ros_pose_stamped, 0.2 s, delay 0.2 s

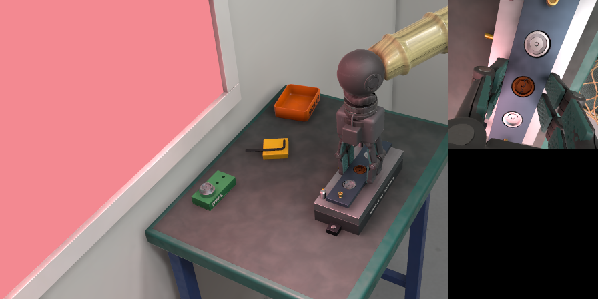R 700 0 878, 0 -1 -100, -98 -19 0, 50. Camera 120 808 1746, 61 -48 -62, -69 -71 -13
pose: {position: {x: 0.6999, y: -0.0001, z: 0.8777}, orientation: {x: 0.770, y: -0.638, z: 0.003, w: 0.001}}
gripper: {position: 0.0496}

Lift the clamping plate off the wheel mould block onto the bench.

pose: {position: {x: 0.6999, y: 0.0001, z: 0.8835}, orientation: {x: 0.770, y: -0.638, z: 0.003, w: 0.001}}
gripper: {position: 0.0398}
